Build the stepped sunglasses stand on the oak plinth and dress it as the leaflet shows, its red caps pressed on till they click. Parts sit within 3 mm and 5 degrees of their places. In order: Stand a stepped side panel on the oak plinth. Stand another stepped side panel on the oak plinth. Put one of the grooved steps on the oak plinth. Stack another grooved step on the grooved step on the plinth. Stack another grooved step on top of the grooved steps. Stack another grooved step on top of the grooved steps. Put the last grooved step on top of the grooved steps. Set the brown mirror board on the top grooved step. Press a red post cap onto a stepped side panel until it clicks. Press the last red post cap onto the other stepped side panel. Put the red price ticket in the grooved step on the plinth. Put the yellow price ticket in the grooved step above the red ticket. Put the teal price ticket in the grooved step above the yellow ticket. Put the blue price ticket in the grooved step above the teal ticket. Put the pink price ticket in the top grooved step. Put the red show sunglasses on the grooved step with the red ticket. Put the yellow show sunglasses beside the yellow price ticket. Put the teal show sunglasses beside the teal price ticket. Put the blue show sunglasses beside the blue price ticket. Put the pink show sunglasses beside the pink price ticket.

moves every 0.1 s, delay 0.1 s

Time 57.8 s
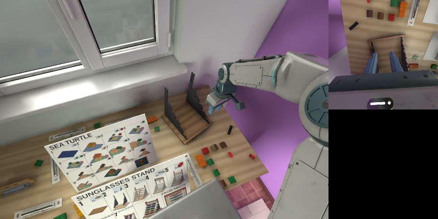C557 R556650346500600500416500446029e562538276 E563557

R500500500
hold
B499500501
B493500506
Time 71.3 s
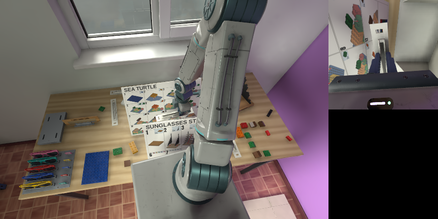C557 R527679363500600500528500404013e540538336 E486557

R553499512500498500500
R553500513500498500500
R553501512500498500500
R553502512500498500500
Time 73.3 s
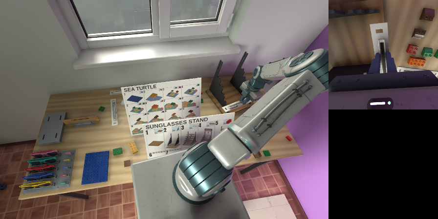C557 R621696392499600499541500409013e600576330 E486557

R509520511500499500500
R501522508
R498515504
hold
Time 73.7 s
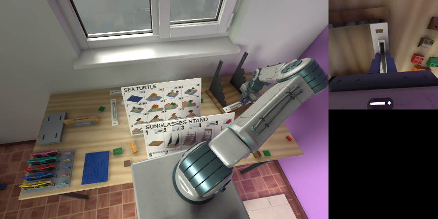C557 R622703395499600499542500409013e601585333 E486557

hold
R500499500
hold
R497493499
R492480497
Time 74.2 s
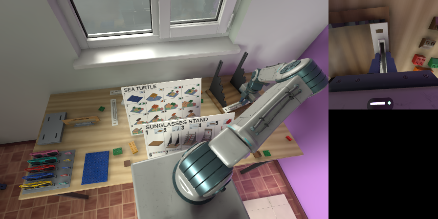C557 R621703395499600499542500409013e601584333 E486557

R495471498501500499500
R505469502
R513485506500501499500
R515512508500501499500
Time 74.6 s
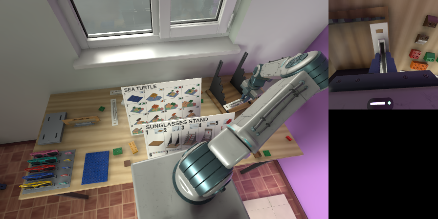C557 R622691395501600501542500409013e600577331 E486557

R511529507
R506529504501500499500
R502519501
R500508500
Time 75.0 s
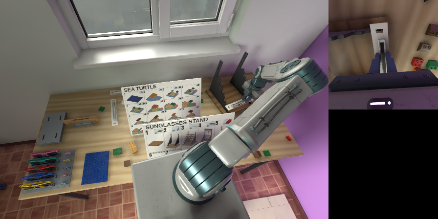C557 R626702397502600501541500409013e601586334 E486557

hold
hold
hold
R499501501
R499503503499500501500
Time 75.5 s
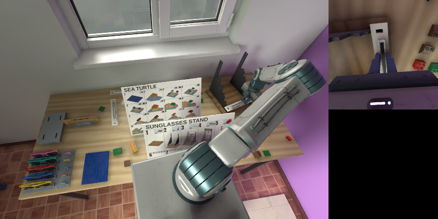C557 R626703398502600501541500409013e601587334 E486557

R499504502
R499503501
R499503500
R500503500
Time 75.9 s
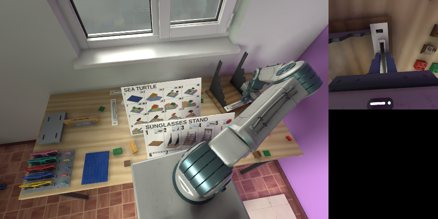C557 R625704398501600500541500409013e601589335 E486557

R500503500
R500503500
hold
hold
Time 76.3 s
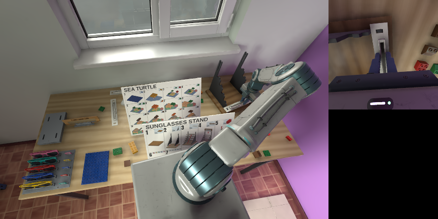C557 R625706398501600500541500409013e601590335 E486557

hold
R500502501
R500504501
R500504501
R500503500
